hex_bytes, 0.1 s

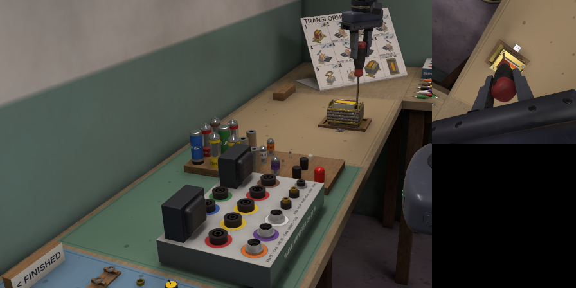R 397 297 1384, -2 100 2, -91 -1 -42, 32. Base. Camera 1329, -2 37 93, 100 7 0

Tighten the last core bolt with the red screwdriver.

8048047C27F8803793BBB800800800
